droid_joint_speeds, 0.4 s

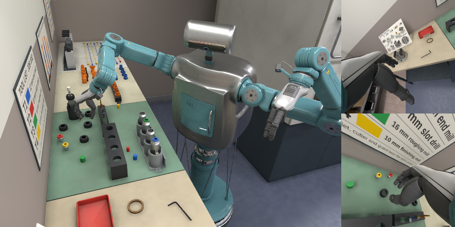R joints 131 42 -119 101 76 -93 112, 563 -306 1005, -1 0 -100, 52 -85 -1, 30, tips 15 24 124, 24 69 125, 6 70 125. L joints 29 90 41 121 101 -109 32, 339 411 1181, 0 0 -100, -100 0 0, 96, tips 15 12 123, 21 -106 124, 4 -106 125. Torso joints 238. Base. Camera 1043 565 1604, -66 -54 -52, -65 76 4

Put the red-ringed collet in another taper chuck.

[-0.38, -0.17, -0.04, -0.97, -0.05, 0.11, -0.11, 0.69, 0.000, 0.000, 0.000, 0.000, 0.000, 0.000, 0.000, 0.000, 0.000, 0.00, 0.00, 0.00, 0.00, 0.00, 0.00, 0.00, 0.00, 0.000, 0.000, 0.000, 0.000, 0.000, 0.000, 0.000, 0.000, 0.000, 0.000, 0.000, 0.000, 0.000]
